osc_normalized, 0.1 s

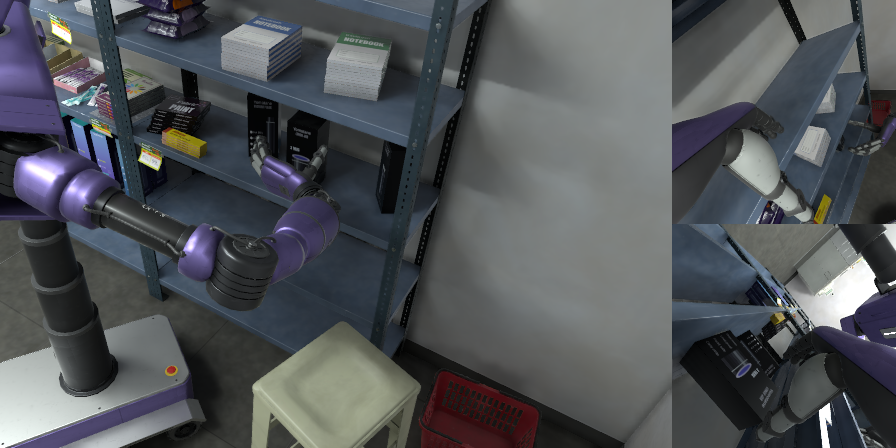R 767 -123 202, 61 78 15, -75 62 -22, 161, tips 26 -12 218, 37 175 220, 7 175 219, -22 176 213, -49 173 184. L 546 135 774, 0 0 -100, -100 0 0, 168, tips 26 19 216, 37 -182 218, 7 -183 219, -22 -184 213, -49 -181 180. Camera 105 -1446 1141, 42 65 -64, 87 -48 8

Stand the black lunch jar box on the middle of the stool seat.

[0.002, 0.006, 0.000, 0.000, 0.000, 0.000, -0.92, 0.000, 0.000, 0.000, 0.000, 0.000, 0.000, 0.000, 0.000, 0.000, 0.000, 0.000, 0.000, 0.000, 0.000, 0.000, 0.000, 0.000, 0.000, 0.000, 0.000, 0.000, -1.00, 0.000, 0.000, 0.000, 0.000, 0.000, 0.000, 0.000, 0.000, 0.000, 0.000, 0.000, 0.000, 0.000, 0.000, 0.000]
